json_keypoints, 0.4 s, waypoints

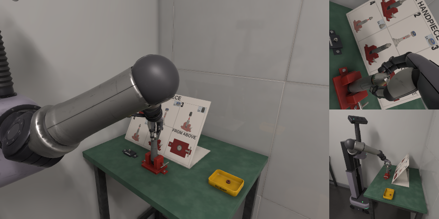R 480 -108 147, 0 0 -100, 88 47 0, 28, tips 13 19 104, 20 60 105, 5 59 105, -8 34 55. Camera -43 -605 509, 72 61 -32, 65 -76 1
{"arm": {"points": [480.7, -108.0, 267.2, 459.2, -118.8, 147.2, 501.3, -96.4, 147.2], "thumb": [12.7, 19.3, 104.4], "index": [19.6, 59.8, 105.1], "middle": [4.8, 59.2, 105.3], "ring": [-8.2, 33.7, 55.0]}}

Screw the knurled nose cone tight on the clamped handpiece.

{"arm": {"points": [480.7, -107.8, 267.1, 468.6, -113.7, 147.1, 491.7, -101.4, 147.1], "thumb": [12.8, 23.1, 104.1], "index": [19.7, 53.7, 105.2], "middle": [5.5, 54.5, 104.7], "ring": [-8.2, 33.8, 54.9]}}
